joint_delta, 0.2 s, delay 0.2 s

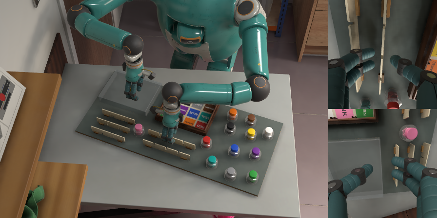R joints 109 46 -64 101 90 -98 75, 488 -43 146, 7 1 -100, 99 7 7, 29, tips 0 -24 145, 12 22 146, -12 22 146. L joints 91 50 -56 94 -103 96 -116, 549 135 53, 7 1 -100, -100 -7 -7, 24, tips 0 21 145, 12 -20 146, -12 -20 146. Torso joints 406. Base. Camera 1479 630 1577, -53 -30 -79, -45 89 -3

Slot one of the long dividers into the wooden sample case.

R500500500500500500500501t500500500i500501500m500501500 L490495492495489486492489t500494500i500506500m500506500 B500500500
